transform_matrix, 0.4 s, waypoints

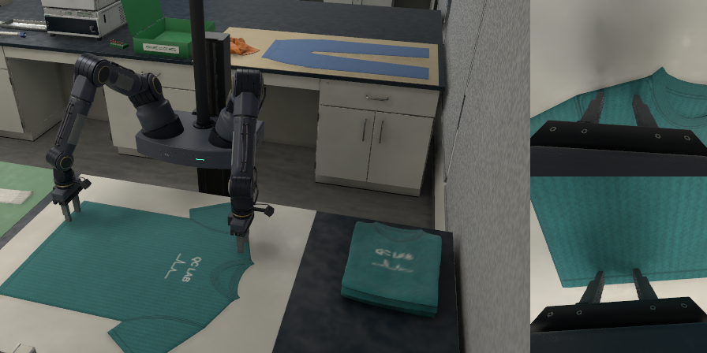R 506 -298 22, -1 0 -100, 100 0 -1, 47. L 507 329 21, 0 0 -100, 100 0 0, 46. Base. Camera 1796 743 1128, -82 -22 -53, -26 97 0
right matrix: 0.001 1.000 -0.005 0.506 1.000 -0.001 0.000 -0.298 0.000 -0.005 -1.000 0.022; gripper: 0.047
left matrix: 0.002 1.000 0.001 0.507 1.000 -0.002 0.000 0.329 0.000 0.001 -1.000 0.021; gripper: 0.046
base: 0.000 0.000 0.000

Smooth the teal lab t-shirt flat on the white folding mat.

right matrix: 0.000 1.000 -0.004 0.506 1.000 0.000 0.000 -0.298 0.000 -0.004 -1.000 0.013
left matrix: 0.003 1.000 0.001 0.507 1.000 -0.003 0.000 0.330 0.000 0.001 -1.000 0.013
